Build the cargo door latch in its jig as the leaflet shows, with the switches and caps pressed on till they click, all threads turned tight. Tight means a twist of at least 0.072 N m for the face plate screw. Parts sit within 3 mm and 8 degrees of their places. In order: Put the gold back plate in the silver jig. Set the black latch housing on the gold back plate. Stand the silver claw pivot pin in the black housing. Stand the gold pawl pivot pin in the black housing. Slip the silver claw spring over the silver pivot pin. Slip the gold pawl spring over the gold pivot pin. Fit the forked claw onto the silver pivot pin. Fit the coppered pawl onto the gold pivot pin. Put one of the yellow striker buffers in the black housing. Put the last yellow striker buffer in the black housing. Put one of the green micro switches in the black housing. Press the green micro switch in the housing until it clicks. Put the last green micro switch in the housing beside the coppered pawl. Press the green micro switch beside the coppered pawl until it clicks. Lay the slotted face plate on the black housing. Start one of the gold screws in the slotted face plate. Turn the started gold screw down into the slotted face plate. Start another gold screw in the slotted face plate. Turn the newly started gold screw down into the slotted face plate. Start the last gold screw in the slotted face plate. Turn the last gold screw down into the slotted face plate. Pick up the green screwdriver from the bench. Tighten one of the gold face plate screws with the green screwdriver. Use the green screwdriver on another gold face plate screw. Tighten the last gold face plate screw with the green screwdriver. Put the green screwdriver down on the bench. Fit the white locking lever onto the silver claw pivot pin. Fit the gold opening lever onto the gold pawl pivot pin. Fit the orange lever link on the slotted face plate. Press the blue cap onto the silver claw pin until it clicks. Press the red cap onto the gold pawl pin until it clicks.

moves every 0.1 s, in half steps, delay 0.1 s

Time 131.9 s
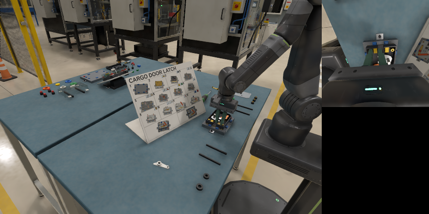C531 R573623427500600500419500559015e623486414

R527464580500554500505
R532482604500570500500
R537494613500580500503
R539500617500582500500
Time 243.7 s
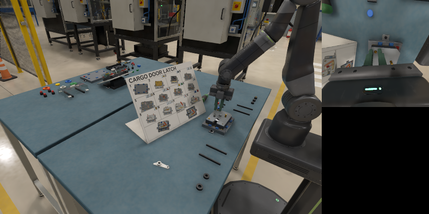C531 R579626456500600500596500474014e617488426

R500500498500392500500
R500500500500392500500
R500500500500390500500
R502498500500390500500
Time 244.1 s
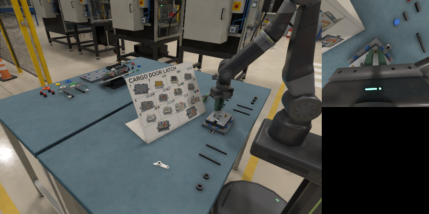C531 R578626455500600500584500554014e617488426

R502498500500392500500
R502500500500392500500
R500500500500390500500
R500500500500390500500
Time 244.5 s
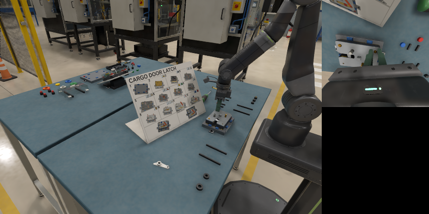C531 R579626455500600500527500596014e617488426

R502500500500392500500
R502500500500392500500
R500498500500392500500
R500498500500392500500
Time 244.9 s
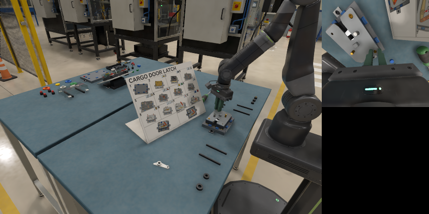C531 R578626456500600500439501579014e617488426

R502500500500390500500
R502500498500390502500
R500500498500392502500
R500498500500392500500
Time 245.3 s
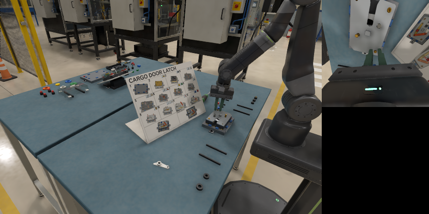C531 R578626455500600500400500508014e617488426

R502498500500390500500
R502500500500390500500
R502500500500392500500
R500500500500400502500
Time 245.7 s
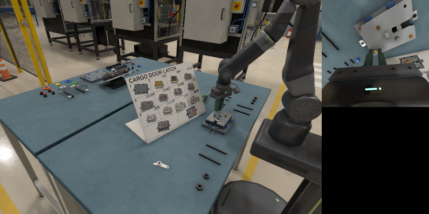C531 R579626455501600500427500431014e617488426

R500498500500438502500
R502498500500478500500
hold
R500500500500500500486
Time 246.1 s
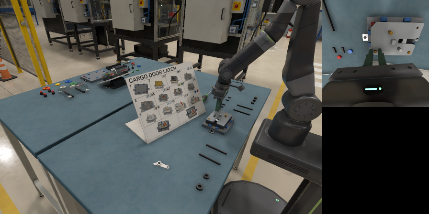C531 R579626456500600500450500414014e617488426

hold
hold
hold
R502500500500508500500
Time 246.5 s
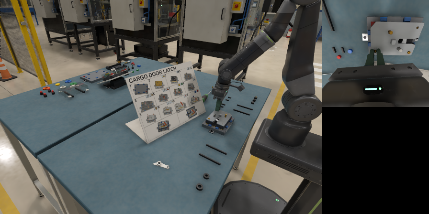C531 R578626455500600500449500414007e617488426

R502500500500546500500
R502502500500588500500
R502502500500606500500
R502502498500608500500
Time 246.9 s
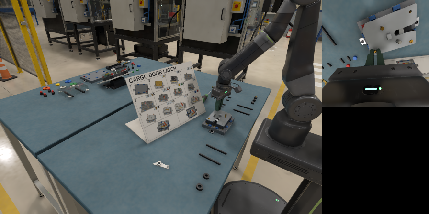C531 R578626456500600500412500453007e617488426

R502502498500610500500
R502502498500610500500
R500502498500608500500
R500502498500608500500
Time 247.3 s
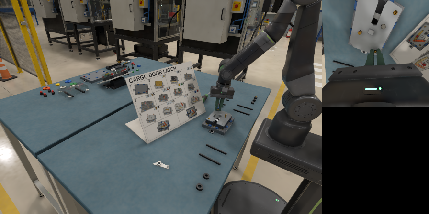C531 R579626456500600500406500534007e617488426

R500502500500610500500
R500502500498610500500
R500502500498608500500
R500502500500608500500
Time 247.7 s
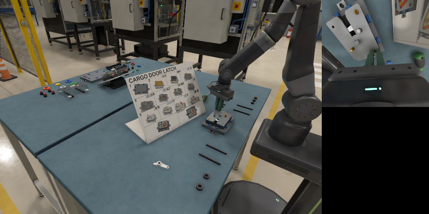C531 R579626455500600500462500592007e617488426

R498502500500610500500
R498502500500610500500
R498502500500610500500
R500502500500608500500
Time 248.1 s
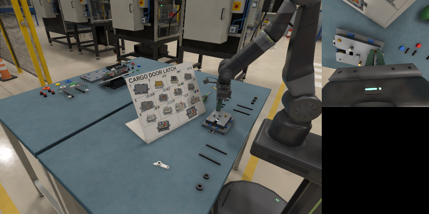C531 R579626455500600500543500590007e617488426

R500502502500608500500
R500502502502610500500
R500502502502610500500
R500502502500608500500
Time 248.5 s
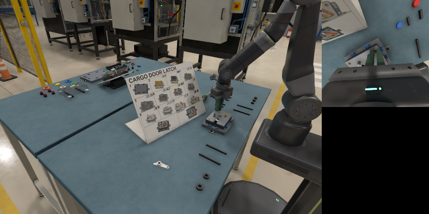C531 R579626455500600500592500539007e617488426

R500502502500608500500
R502502502502608500500
R502502502502608500500
R502502502500610500500
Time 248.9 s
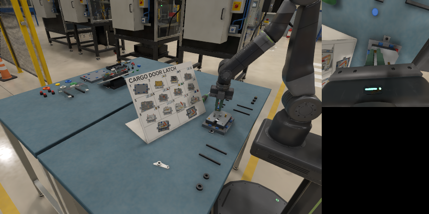C531 R578626455500600500586500449007e617488426

R502502502500610500500
R502502502500608500500
R502502500502608500500
R502502500502602500500
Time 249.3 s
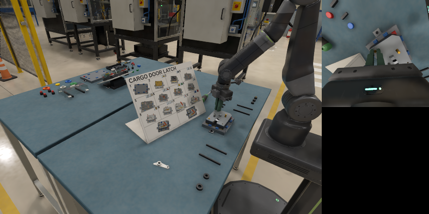C531 R578626455500600500520500402007e617488426

R502502500500564500500
hold
hold
hold
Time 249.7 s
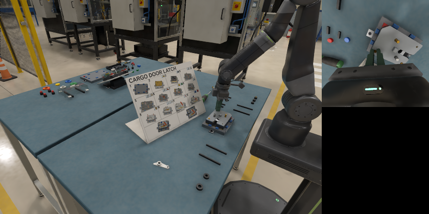C531 R578626455500600500492500400007e617488426

R502502500500500500510
R502502500500500500507
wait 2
R502498500500476500500
R502498500500434500500
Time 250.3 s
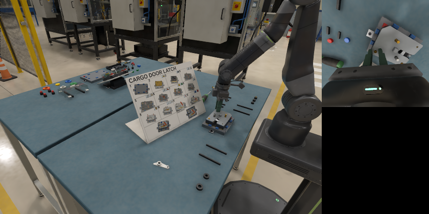C531 R578626455500600500494500400015e617488426

R502498500500408500500
R502498500500400500500
R500498500500398500500
R500500498500400500500
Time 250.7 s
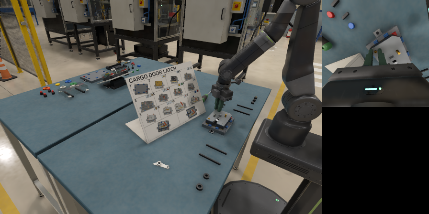C531 R579626456500600500559500419014e617488426

R502500498500400500500
R502500500500400500500
R502500500500400500500
R500500500500398500500
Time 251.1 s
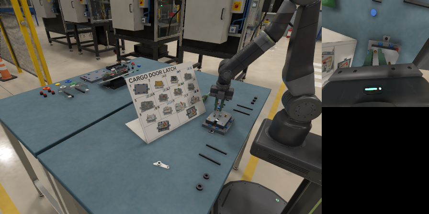C531 R579626455500600500598500482014e617488426

R500498500500398500500
R500498500500400500500
R502500500500400500500
R502500500500400500500
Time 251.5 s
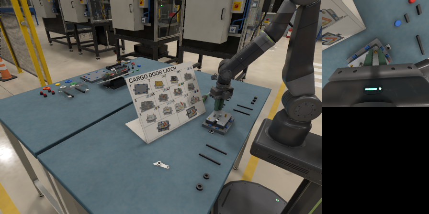C531 R578626456500600500583500556014e617488426

R502500500500400500500
R500500498500398500500
R500500498500422500500
R502498500500464500500
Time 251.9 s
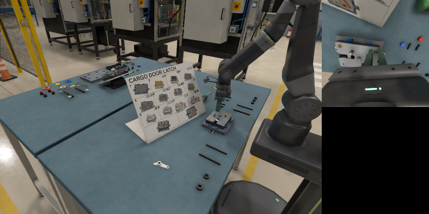C531 R578626455500600500529500596014e617488426

hold
hold
R500500500500500500486
hold
hold
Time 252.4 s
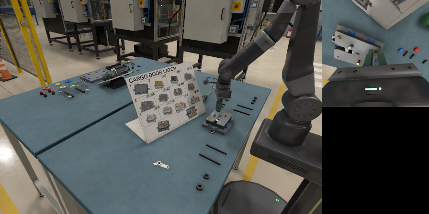C531 R578626456500600500513500599014e617488426

hold
hold
hold
R502500500500524500500
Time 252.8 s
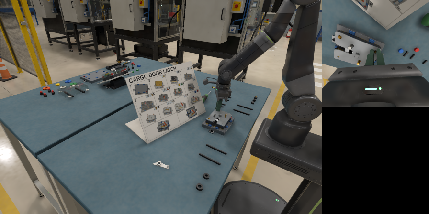C531 R578626455500600500514500599008e617488426

R502500500500564500500
R502502500500592500500
R502502500500600500500
R502502500500600500500
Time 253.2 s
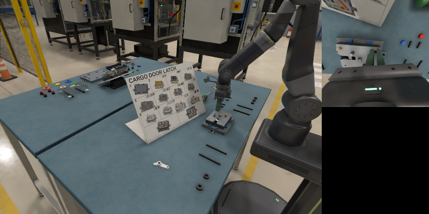C531 R578626455500600500553500585008e617488426

R502502500500600500500
R502502500500600500500
R502502500500600500500
R502502500500602500500
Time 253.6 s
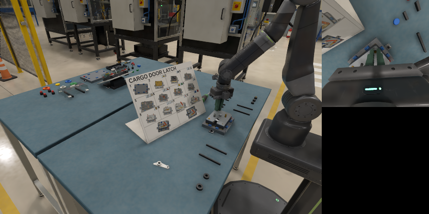C531 R578626455500600500599500515008e617488426

R502502500500602500500
R500502500500600500500
R500502500500600500500
R500502500500600500500
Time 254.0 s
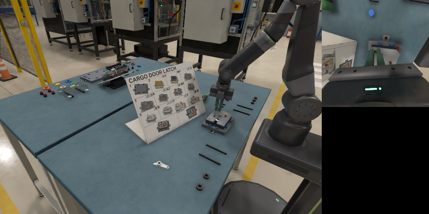C531 R579626455500600500582500442008e617488426

R500502500500602500500
R500502500500602500500
R500502500500602500500
R502502500500578500500
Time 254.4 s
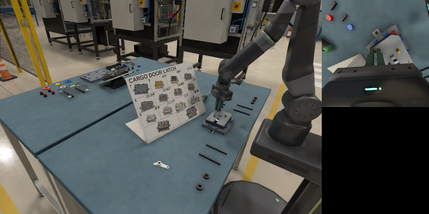C531 R578626455500600500518500402008e617488426

R502502500500536500500
hold
hold
R502502500500500500510
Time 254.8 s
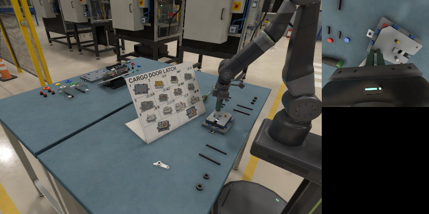C531 R578626455500600500492500400008e617488426

R502502500500500500505
hold
hold
hold
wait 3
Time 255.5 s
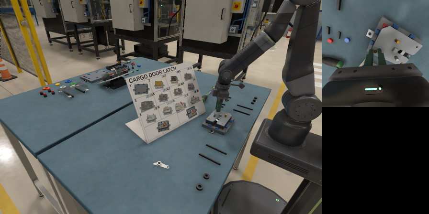C531 R578626455500600500492500400013e616489426

hold
hold
R502470500
R507446505500496500500
R539450529500476500500
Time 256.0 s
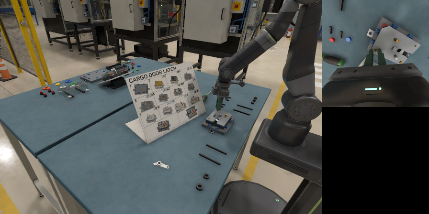C531 R579620456500600500493500400013e623486425

R570468554500456500500
R591484571500444500500
R598496576500440500500
R600500578500438498500
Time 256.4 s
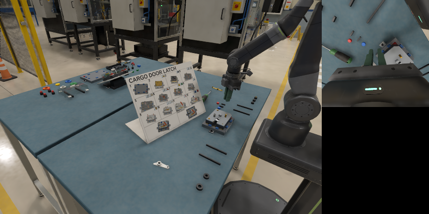C531 R597616470499600499531500405013e634484427

R600502578502436498500
R600502578502438498500
R600500578502438498500
R600500578502436498500
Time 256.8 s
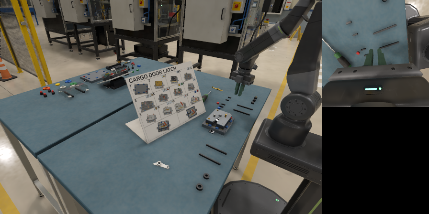C531 R618616487499600499571500430013e637485433

R600500578502436498503
R600500580502438498500
R600500580502438498500
R600502578500438498500
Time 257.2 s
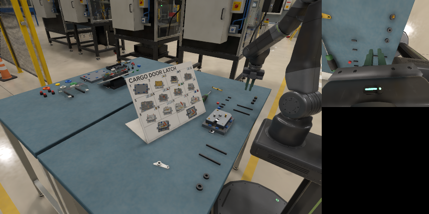C531 R640616505499600500595501470016e641487445

R596506575500440496500
R580526561502450496500
R558544543502464498500
R530548522500480498500
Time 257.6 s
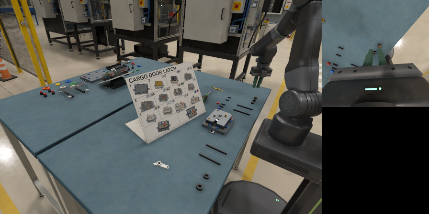C531 R656620517499600500600501504016e645490456

R509540507
R500522500
hold
hold
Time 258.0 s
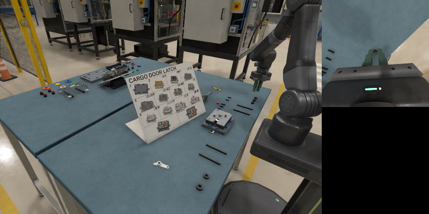C531 R659627519500600500600500510016e646494465

R498500498
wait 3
R498500496
hold
R498498498
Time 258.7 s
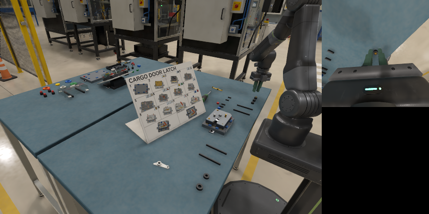C531 R658627519500600500600500510016e646494465

hold
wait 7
R501512478
R502526462
R502532468
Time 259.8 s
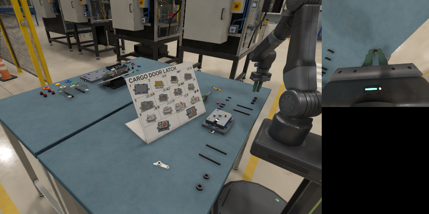C531 R658628517500600500600500510016e646494465

R502530484
R501518494
hold
R498500498
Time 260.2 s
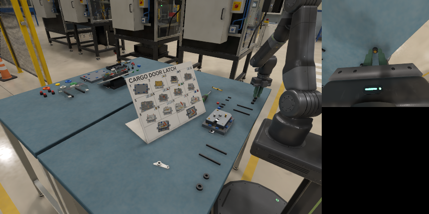C531 R659634513500600500600500510016e646496468

R498500498502500500484
hold
R500498498500500500500
hold
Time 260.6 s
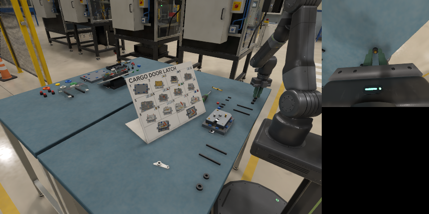C531 R659634513500600500600500510016e646496468

hold
hold
hold
hold
R498470498
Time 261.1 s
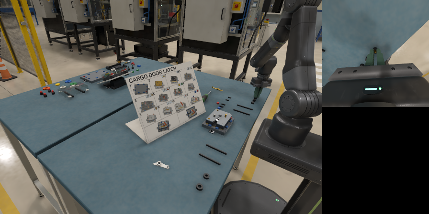C531 R659634513500600500600500510008e646496468

R498440496500496500500
R490420485500482500500
R477420473500464500500
R461446457500442500500
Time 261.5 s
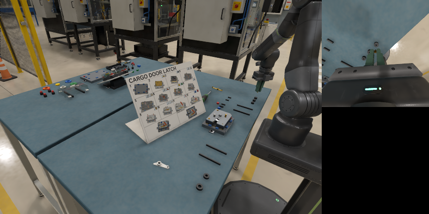C531 R656619510500600500597500524008e646489452

R450476446500424500500
R447494440498416500500
R447498438498414500500
R447500438500414502500
